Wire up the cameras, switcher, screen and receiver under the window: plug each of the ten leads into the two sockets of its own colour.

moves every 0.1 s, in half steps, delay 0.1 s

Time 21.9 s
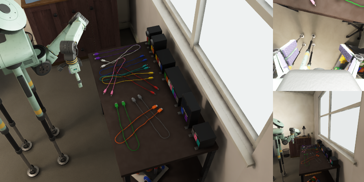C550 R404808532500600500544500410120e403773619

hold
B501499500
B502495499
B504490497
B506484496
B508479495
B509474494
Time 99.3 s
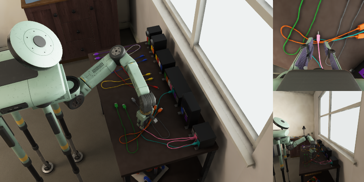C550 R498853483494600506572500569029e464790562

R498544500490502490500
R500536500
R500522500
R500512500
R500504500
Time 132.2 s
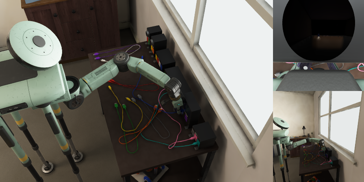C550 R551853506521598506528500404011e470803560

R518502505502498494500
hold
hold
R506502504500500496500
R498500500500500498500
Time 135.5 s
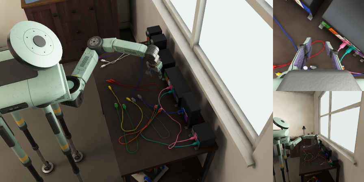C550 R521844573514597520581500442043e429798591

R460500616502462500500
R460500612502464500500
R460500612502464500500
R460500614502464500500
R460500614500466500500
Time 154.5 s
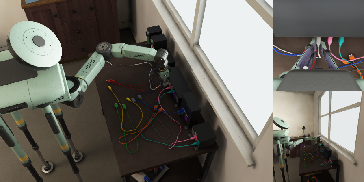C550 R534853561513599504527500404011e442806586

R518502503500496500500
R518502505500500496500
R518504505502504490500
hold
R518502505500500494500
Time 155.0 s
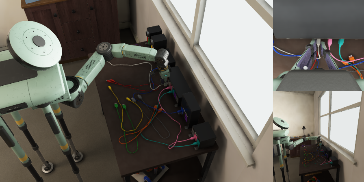C550 R535853561513599504527500404011e442806586

hold
hold
R508502502502500496500
R500500500500500500500
R498500500
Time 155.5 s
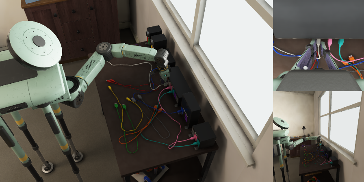C550 R535853561513599504528500404011e442806586

R498500500
hold
hold
R498500498500500500510
R498500498500500500506
hold
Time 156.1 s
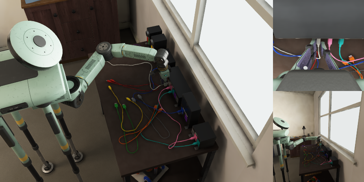C550 R535853561513599504527500404012e442806586

hold
R500496500
R498490500
R482474501500498500500
R454456500500494500500
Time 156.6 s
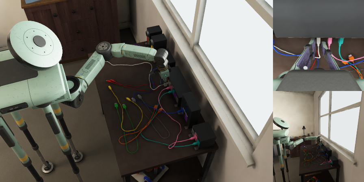C550 R535852561513599504527500404017e442805586

R430458499500478498500
R416480495500456498500
R416500495502440498526
R422506493502432498500
R424504493502428498500
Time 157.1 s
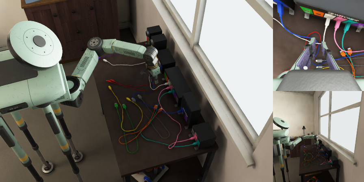C550 R517846560514599508553500415017e428800592

R428504495500428500500e460484508
R428504497502428500500e464484505
R430506499502428500500
R432506501502428500500
R434506503502430500500
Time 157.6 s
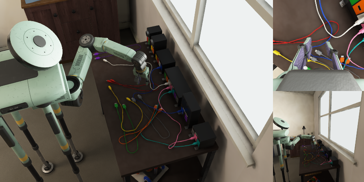C550 R497847558507598518594499466043e416795594

R432504505504428502500
R432504505504428502500
R434504509504428502500
R432504511502428502500
R432504513502430502500
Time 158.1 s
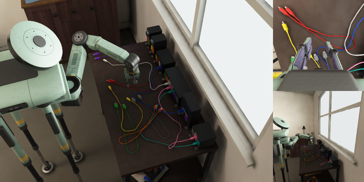C550 R480848560494597522595499530043e406788593

R433504515502430504500
R429504515502434504500
R425504515502448504500
R430502511500466502500
R450502506500484502500
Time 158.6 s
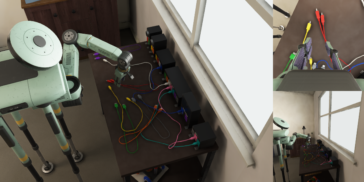C550 R460849563480597516562500579043e391784592

R470502503
hold
hold
hold
R500500500
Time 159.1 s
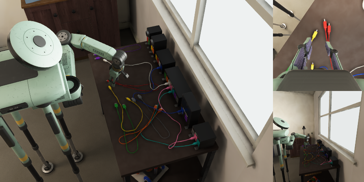C550 R453849564479597514556500583043e384784591

hold
hold
Re500508504
Re502526512
Re503532514
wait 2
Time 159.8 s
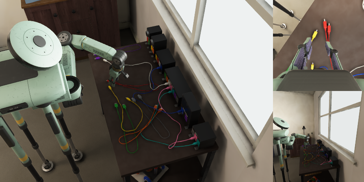C550 R453849564479597514556500583043e384788593

hold
B501501500
B501506500
B501512500
B501517500
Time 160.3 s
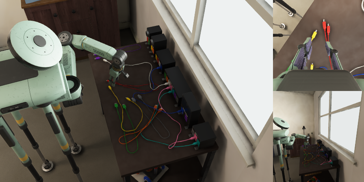C550 R453849565478597515556500583043e384788594

B501522500
B501527500
B501532500
B502536500
B502539500
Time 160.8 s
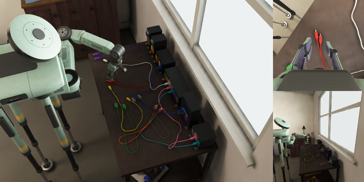C550 R449849579478597515556500583043e381788606

B502540500
B502542499
B503543499
B503543500
B502542500
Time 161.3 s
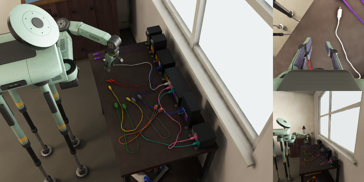C550 R443849600479597514556500583043e375788627

B502540500
B502538500
B502534500
B501530499
B501525500
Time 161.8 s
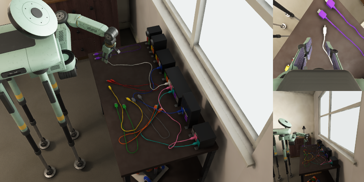C550 R438849620479597514556500583043e370788647

B501521500
B501516500
B500509500
hold
hold
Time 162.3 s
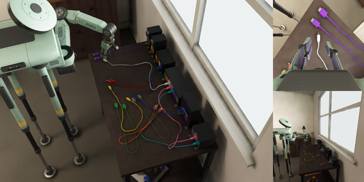C550 R436849628479597514556500583043e367788657

hold
hold
hold
R500506500498500496480
R498516502494498490500
R496532504489498484500
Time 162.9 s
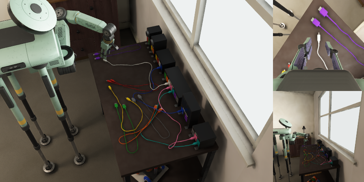C550 R436850628480597513556500583042e366789657

R496546506487498482500
R498550504
R498544500498500496500
R500532498
R500520500
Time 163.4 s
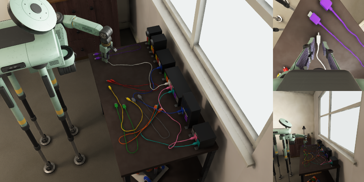C550 R435862629489599507555500583023e358799658

R500508500
hold
R500500500
R500500500500500500477
R500502500
hold
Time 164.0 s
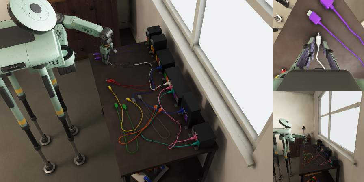C550 R435863629490599507555500584022e358800659

hold
hold
hold
hold
hold
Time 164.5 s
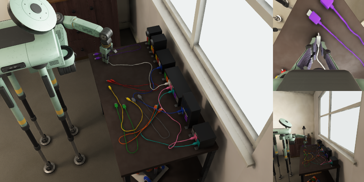C550 R435864629490599507555500584012e358800659

hold
hold
R500478500
R502454498500502500500
R516428491500512500500
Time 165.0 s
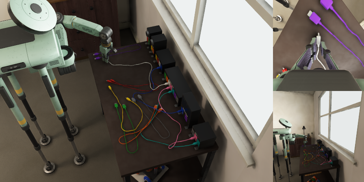C550 R435860629490599507555500583011e358800658

R535414483500528500500
R555430474500548500500
R569462465500564500500
R575486463500572500500
R573498463500572500500
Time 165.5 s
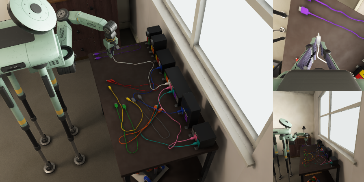C550 R448845622493599510583500556011e370793659

R571502465500574500500
R569502467500572498500e566488491
R569502469500572498500e560484488
R571502473500572498500e560502492
R571504475498572500500
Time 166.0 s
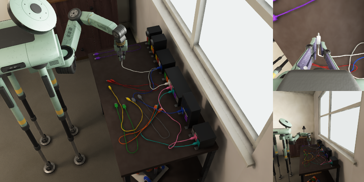C550 R466845614500599513600501492011e391793658

R571504475500574500500
R571502477500574498500
R571502481500572498500
R575502483500574498500
R577504483500572498500
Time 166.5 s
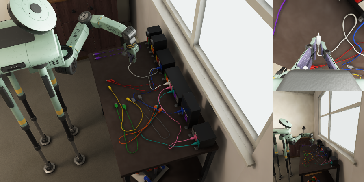C550 R486846608508599509572501431011e408798656

R581506485500568498500
R590512487500564498500
R592522490500542498500
R588530497500518498500
R564530502500506498500
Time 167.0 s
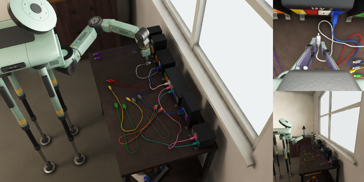C550 R509849605511599503529500404011e424804650

R538524505
R516512505
hold
hold
hold
hold
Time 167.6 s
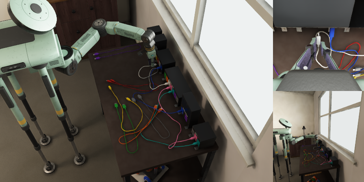C550 R516854605512599503528500404011e431806646

hold
R512498500
R522496499
R524498499502500500500
R518500503
R514500503502500498500
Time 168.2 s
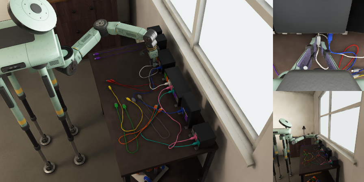C550 R520853605512599503528500404011e433806644

R514500505500500496500
R518502505502500492500
R520502507502502490500
R518502505502500494500
R516500503500496500500
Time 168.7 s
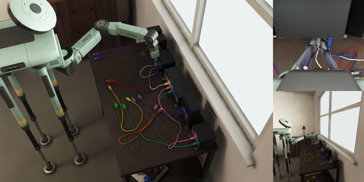C550 R522853606514599504527500404011e434806643

R516502505500500496500
R514504505502504490500
R514504505502502490500
R516502505502498494500
hold
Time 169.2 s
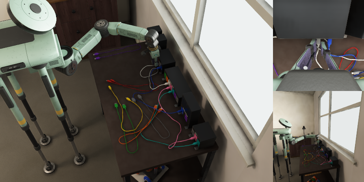C550 R522853606513599504527500404011e435806643

hold
R506500502500500496500
R498500500500500500500
R496500498
hold
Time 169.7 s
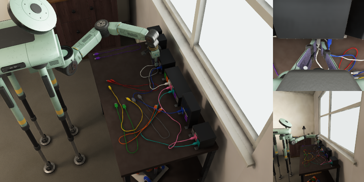C550 R522853606512599504528501404011e435806643

hold
R500500500
hold
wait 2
R498500500500500500510
R498500500500500500506
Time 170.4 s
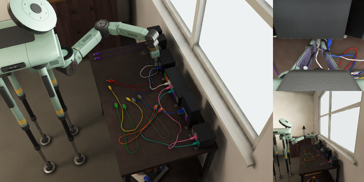C550 R522853606512599504528501404011e435806643

hold
hold
R500496500
R498490498
R484478499500498500500
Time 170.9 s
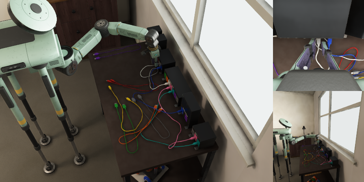C550 R522853606512599504528501404017e435806643

R458460506500494500500
R432456511500484500500
R416474513500462500500
R414494511500442500526
R422502509502430498500
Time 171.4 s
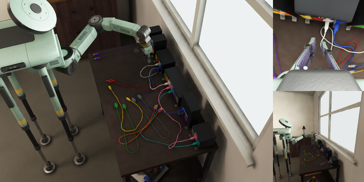C550 R507845608512599507546501411017e425801648

R432504507502428498500
R436504508502426500500
R438504510502426500500
R438504512502424500500
R441504514502426500500
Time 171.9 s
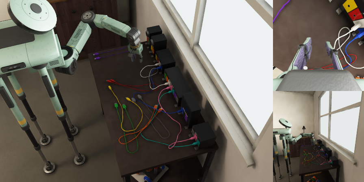C550 R489846610507599516591500459043e414795653

R441502516502426500500
R443502518502426500500
R443504520502426502500
R443504522504428502500
R439504526504426502500
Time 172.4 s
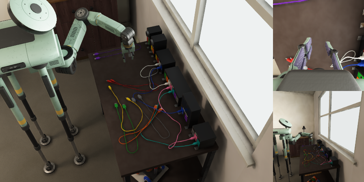C550 R474847614495598518597500526043e404790655

R441502526502428502500
R441502528502426502500
R439502530502426504500
R435502533502426504500
R435504535502428504500
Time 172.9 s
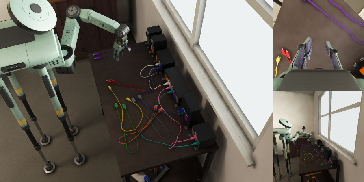C550 R457848622482598513559500581043e390785656

R433504537502428504500
R431502537500428502500e418498497
R425502537500428502500e412524503
R419504537500432504500e406534502
R415504535500446504500
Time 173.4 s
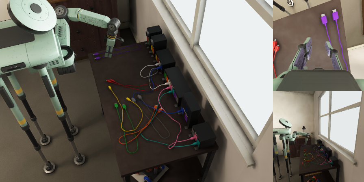C550 R438848632476597499495500600043e368784656

R421502529500464504500
R443500518500482502500
R466502509
R486502505
hold
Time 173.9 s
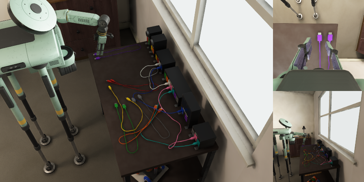C550 R423849637475597493472500596043e348787652

hold
hold
hold
R500520502500496498488
R498542504502494496500
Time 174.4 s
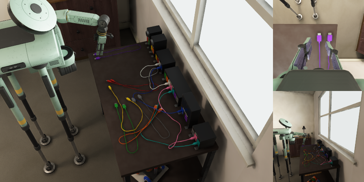C550 R422849637475597493473500596043e348787651

R496556504502496494500
R498556504502496496500
R500542502
R500524500
R500510500
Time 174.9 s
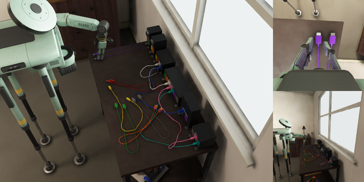C550 R422862638478597493469500595031e346793653

hold
R500500500
R500500500500500500469
R500502500
hold
hold
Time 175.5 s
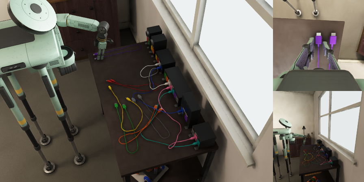C550 R422863638478597493469500595022e346794653

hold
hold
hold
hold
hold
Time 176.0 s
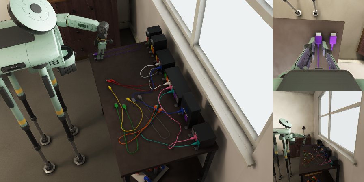C550 R422863638478597493469500595019e346794653

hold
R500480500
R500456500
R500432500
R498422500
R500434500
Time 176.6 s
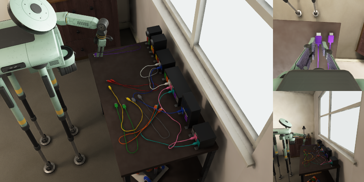C550 R422855638478597493469499595019e346790651

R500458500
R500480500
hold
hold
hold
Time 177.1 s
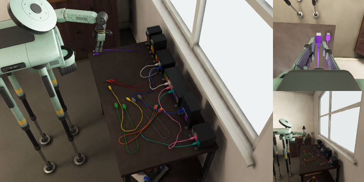C550 R422844638478597493469500595019e345786649

Re498512506
Re503530514
hold
Re502518508
hold
